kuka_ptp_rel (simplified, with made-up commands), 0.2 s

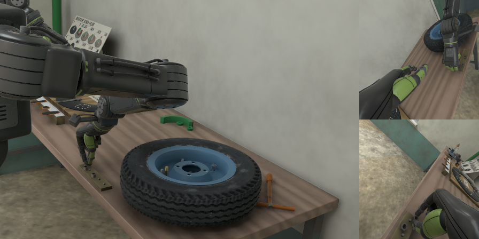R joints 78 7 -113 84 85 -27 -9, 397 129 25, 0 1 -100, 6 100 1, 1, tips 15 34 124, 16 57 125, 7 43 72, -10 40 64, -21 39 57. L joints 71 86 -65 113 104 -61 -21, 415 337 251, -1 -1 -100, -71 71 0, 32, tips 68 -88 86, 32 -130 110, 5 -139 115, -21 -130 111, -46 -110 96. Torso joints 468. Base. Camera -275 -885 607, 68 65 -34, 71 -70 7

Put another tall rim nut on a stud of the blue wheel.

R: PTP_REL {A1 0.57, A2 0.38, A3 0.23, A4 0.82, A5 -0.10, A6 -0.35, A7 0.48}
R: GRIP(0.0)
R: SET_middle({middle_x 0.0, middle_y 0.1, middle_z -1.7})
R: SET_ring({ring_x 0.1, ring_y 0.0, ring_z -1.7})
L: GRIP(31.9)
